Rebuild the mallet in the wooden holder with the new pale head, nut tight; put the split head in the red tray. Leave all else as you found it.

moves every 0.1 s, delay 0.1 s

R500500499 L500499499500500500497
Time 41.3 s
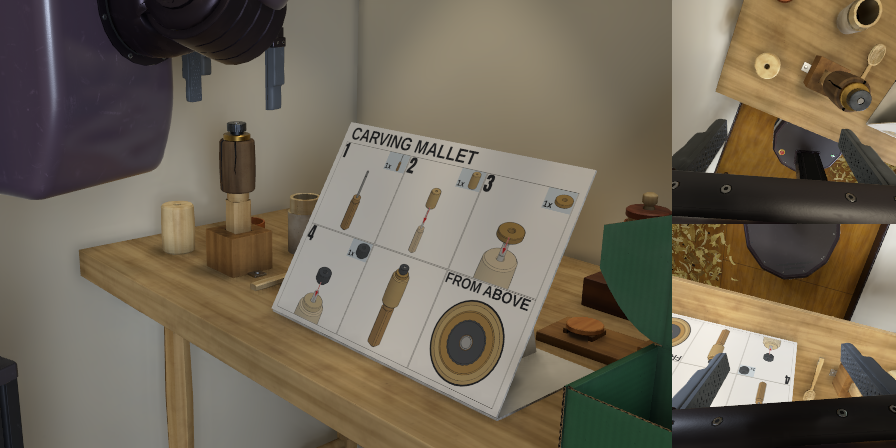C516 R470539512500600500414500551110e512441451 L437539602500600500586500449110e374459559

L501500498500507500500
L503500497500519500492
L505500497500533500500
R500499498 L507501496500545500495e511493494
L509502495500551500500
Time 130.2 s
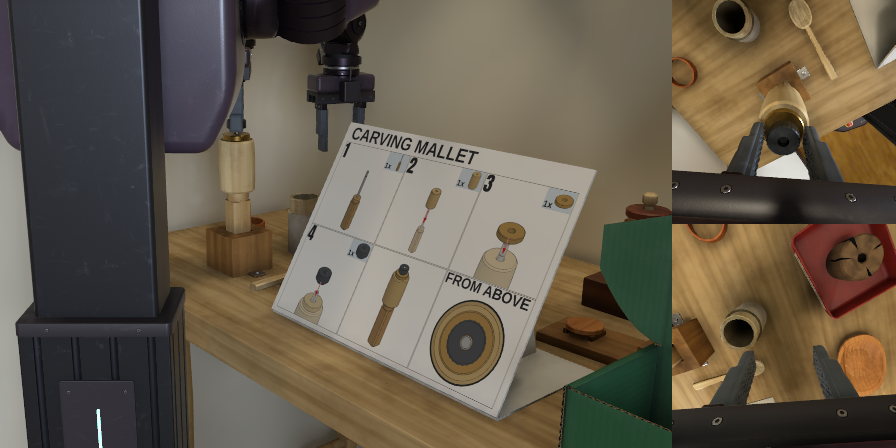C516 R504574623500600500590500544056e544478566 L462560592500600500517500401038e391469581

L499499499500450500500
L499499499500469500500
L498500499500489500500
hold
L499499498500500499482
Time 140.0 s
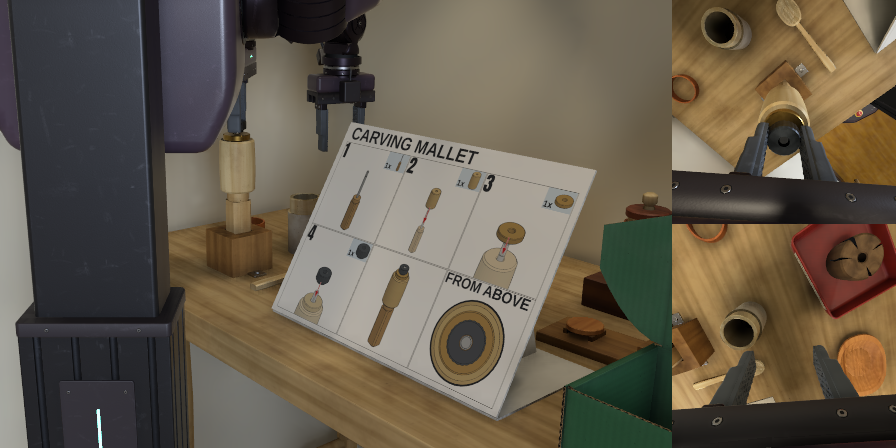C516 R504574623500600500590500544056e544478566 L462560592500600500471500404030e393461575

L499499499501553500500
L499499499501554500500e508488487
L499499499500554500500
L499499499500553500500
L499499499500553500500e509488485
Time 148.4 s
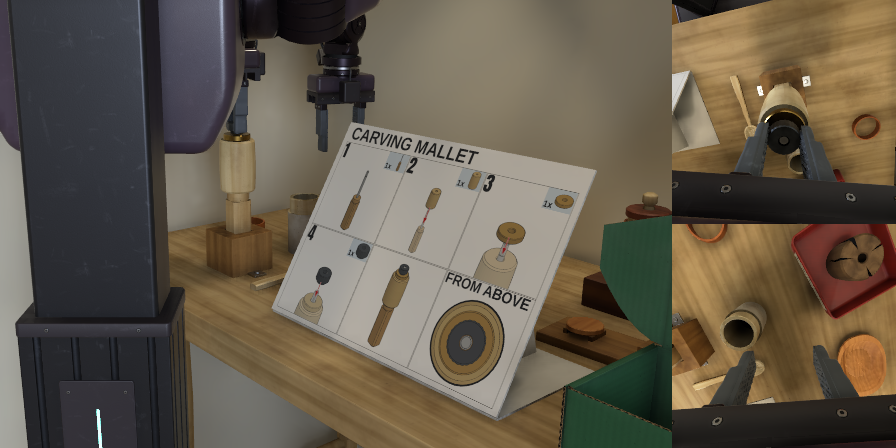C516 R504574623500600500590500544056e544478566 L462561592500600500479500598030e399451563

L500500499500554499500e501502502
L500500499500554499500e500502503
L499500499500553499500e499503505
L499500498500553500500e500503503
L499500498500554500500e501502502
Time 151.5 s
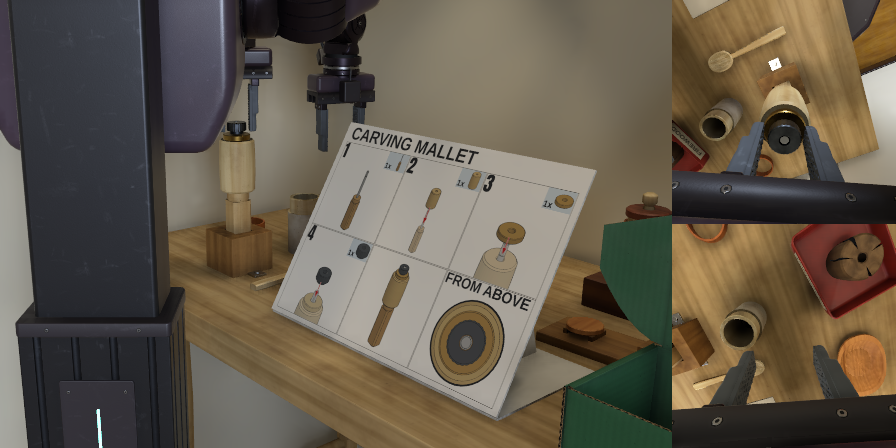C516 R504574623500600500590500544056e544478566 L462561592500600500405500469039e391469581

L499499499500447500500e502501500
L499500499500446500500e502499499
L498500498500446500500e502499499
L499499498500447500500e501503501
L499499499500447500500e502502501
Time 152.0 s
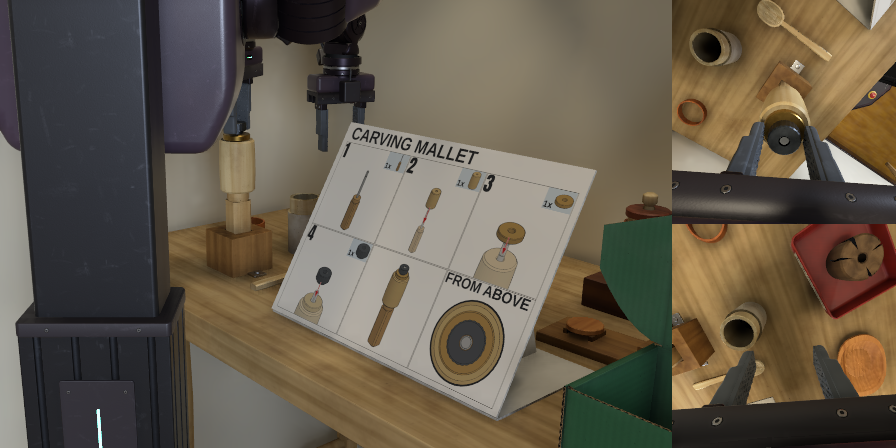C516 R504574623500600500590500544056e544478566 L462561592500600500477500403039e391469581

L499499499500446500500e502499499
L499500499500447500500e502501500
L499500498500451500500
L499499499500469500500
L498499499500489500500
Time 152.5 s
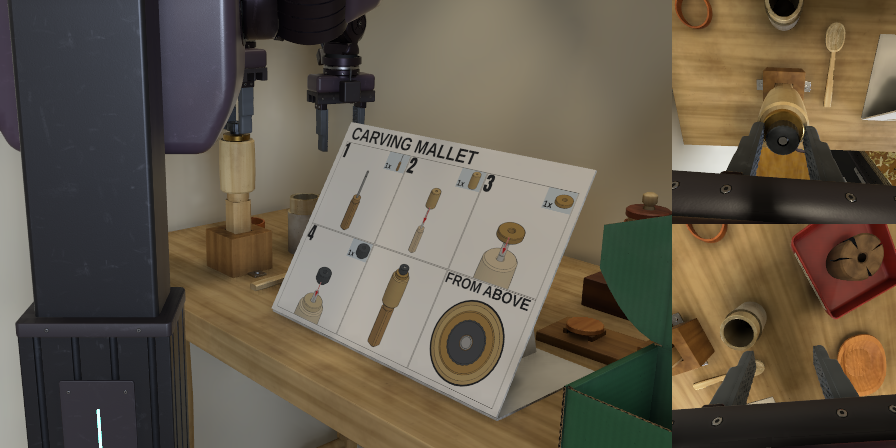C516 R504574623500600500590500544056e544478566 L462561592500600500565500424039e391471581

hold
L499499498500500500482
hold
L499500499
hold
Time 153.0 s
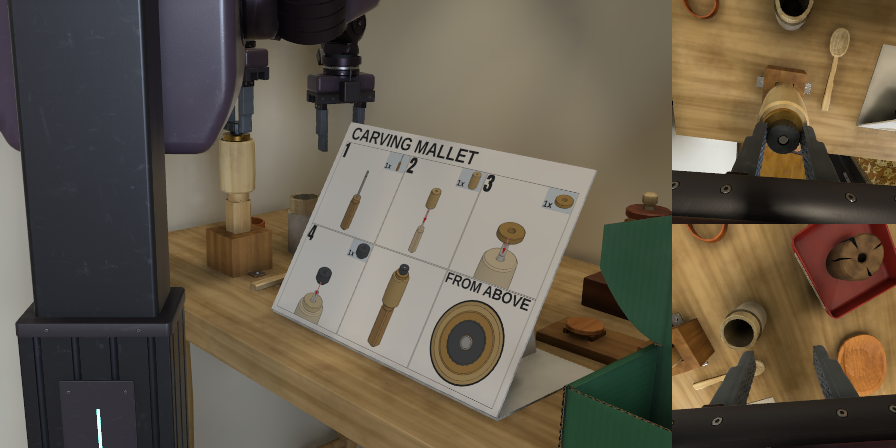C516 R504574623500600500590500544056e544478566 L462560592500600500569500427030e391471582

hold
hold
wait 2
L499500499500523500500e503493496
L499500499500545500500
L499500498501553500500
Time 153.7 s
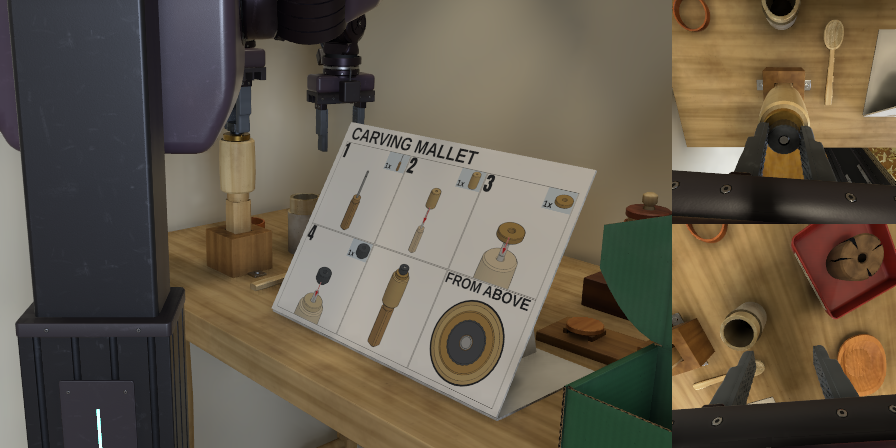C516 R504574623500600500590500544056e544478566 L462561592500600499550500413030e391470581

L499500498501553500500e505486491
L499500499500553500500
L499500499500554500500e506486489
L499500499500554500500
L499500499500553500500
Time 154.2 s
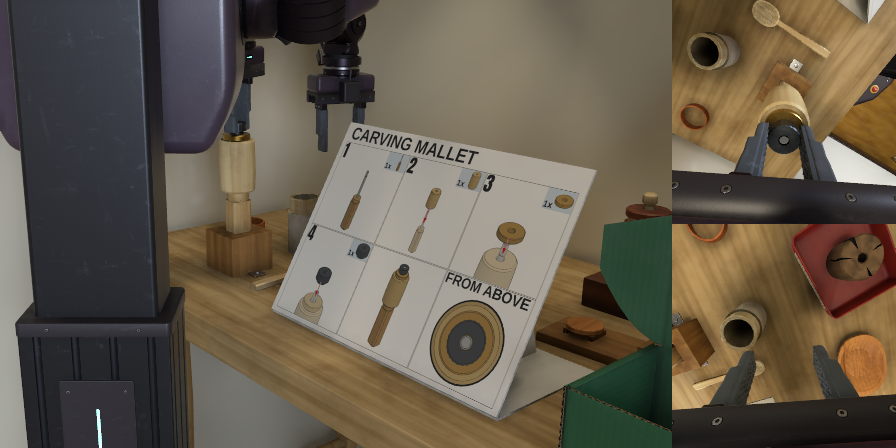C516 R504574623500600500590500544056e544478566 L462561592500600500452500412030e393462576

L499500499500553500500e507487488
L499500499500553500500
L499500499500553500500
L499500499500553500500e509488486
L499500499500554499500
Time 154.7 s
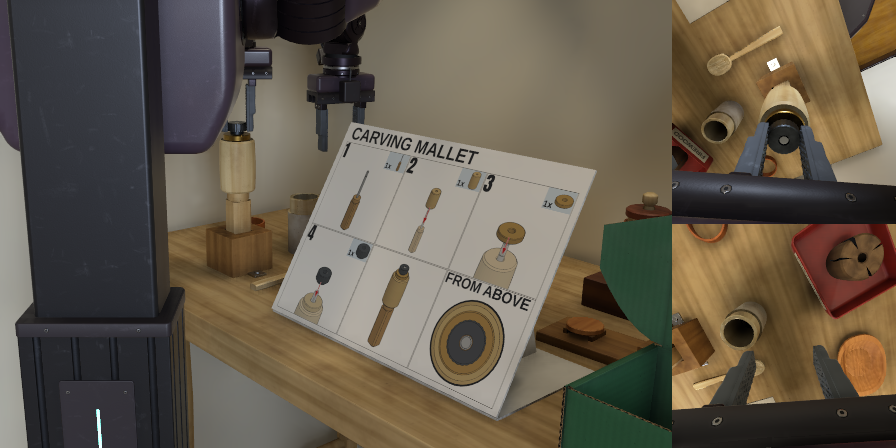C516 R504574623500600500590500544056e544478566 L462561592500600500400499493030e396455569

L499500499500554499500
L499500499500553500500e506496493
L499500499500553500500e502500500
L499500499500553499500e500502502
L499500499500553499500e501501501
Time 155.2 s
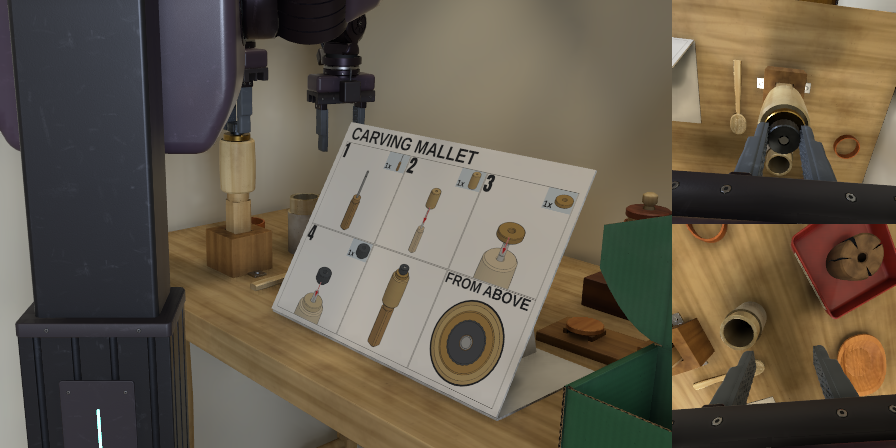C516 R504574623500600500590500544056e544478566 L462561592500600500442500582030e399451564

L500500499500553500500e502501501
L500500499500552500500e501503503
L499500499500544499500
L499500499500534499500e499503503
L500500499500520500500
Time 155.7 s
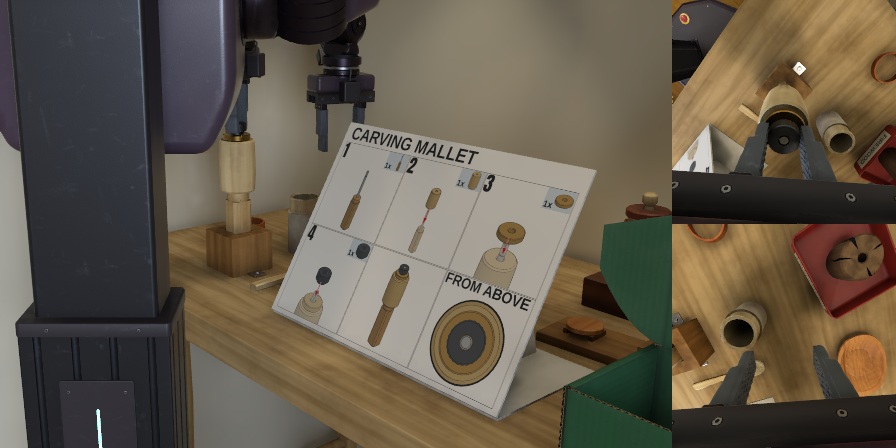C516 R504574623500600500590500544056e544478566 L462561592500600500529500596030e399451564

L500500499
L500500499500502500500
hold
L499500499500502500500
L499500499500510500500
L499500499500518500500e500502503
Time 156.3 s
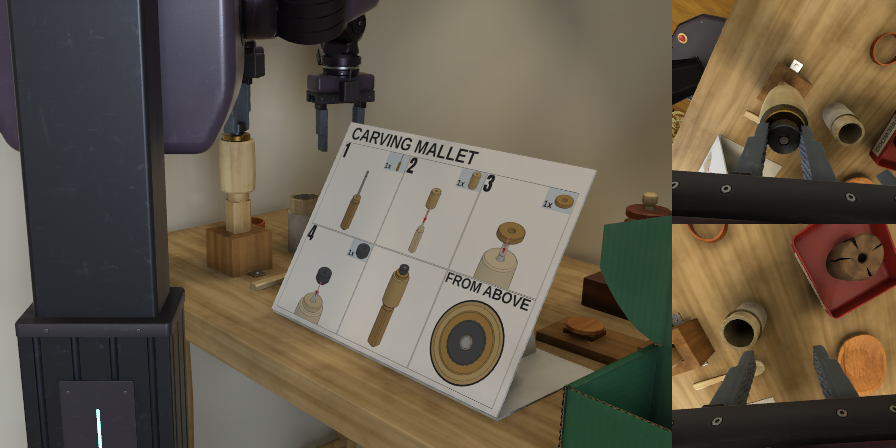C516 R504574623500600500590500544056e544478566 L462561592500600500541500591030e399451564

L499500499500522500500
L499500499500523499500e502501501
L499500499500523499500e501501501
L499500499500523500500e500504503
L499500499500522500500
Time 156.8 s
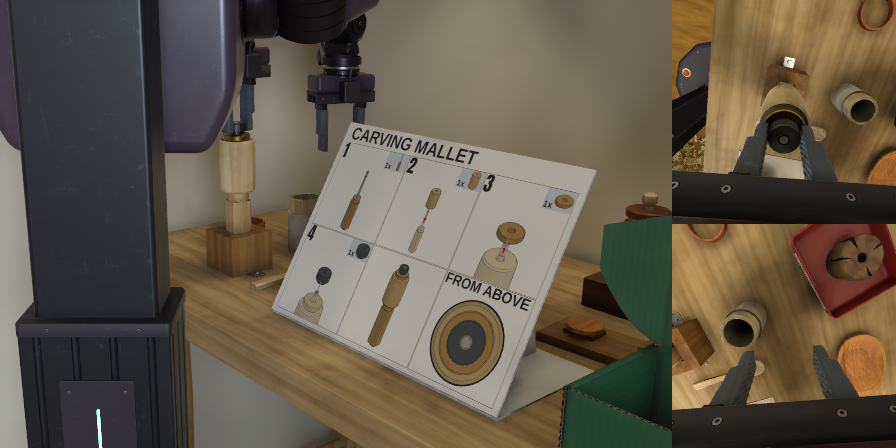C516 R504574623500600500590500544056e544478566 L462561592500600500570500571031e399451564

L499500499500520500500
L499500499501518500500e502501501
L500499499500516500500e500504505
L499499499500514500500
L499499499500513500500
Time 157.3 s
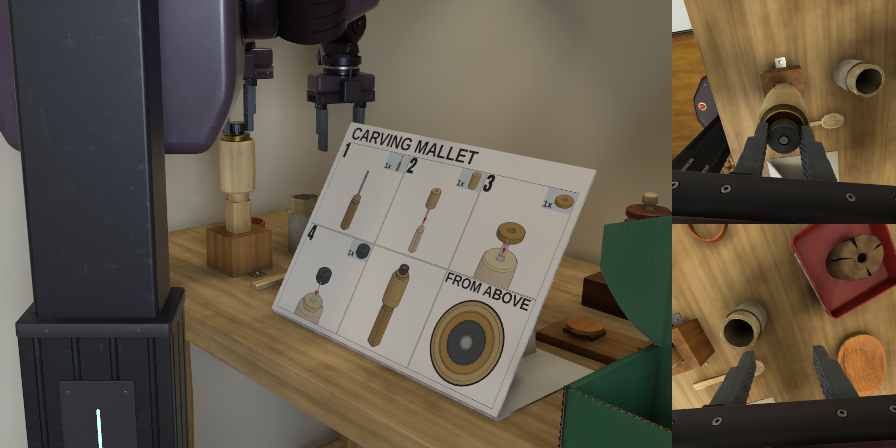C516 R504574623500600500590500544056e544478566 L462561592500600500591500541030e399451565

hold
hold
hold
L499499499500502500516
hold
hold
